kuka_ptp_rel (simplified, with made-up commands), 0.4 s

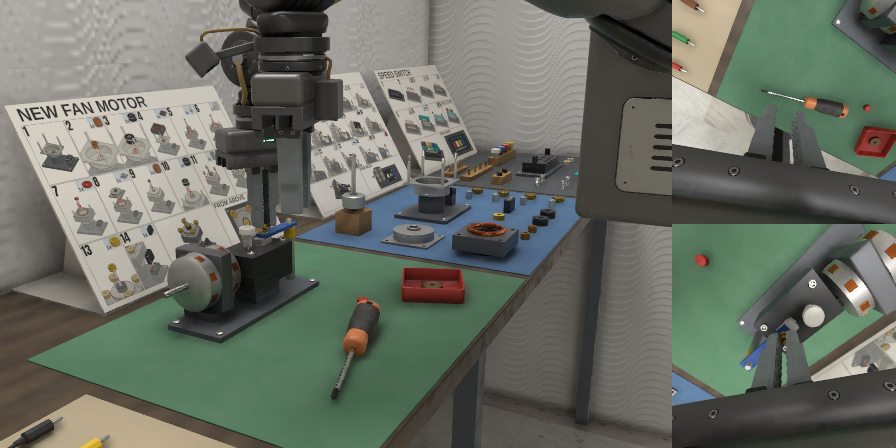R joints 113 -9 -131 81 -48 29 -145, 552 1 114, 0 0 -100, 53 85 0, 7. L joints 119 29 -106 135 -71 16 -149, 390 185 195, 0 0 -100, 27 -96 0, 18. Torso joints 750. Base. Camera 57 739 345, 45 -85 -26, -89 -46 -1

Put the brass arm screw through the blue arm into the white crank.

R: PTP_REL {A1 -0.48, A2 -0.10, A3 -0.19, A4 -0.17, A5 0.15, A6 -0.35, A7 -0.02}
R: GRIP(0.0)
